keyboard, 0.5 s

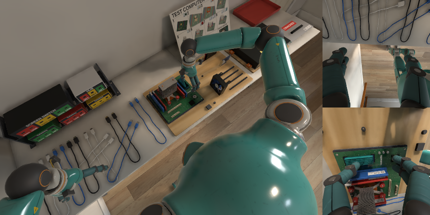R 113 727 486, 9 99 -12, 58 -15 -80, 76, tips 0 -47 145, 12 46 147, -12 45 147. L -291 578 1, 0 100 0, 81 0 58, 126, tips 0 75 145, 12 -74 147, -12 -74 147. Base. Camera 795, -5 90 43, 100 5 0

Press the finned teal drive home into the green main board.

R> d2 f12 s2 k1
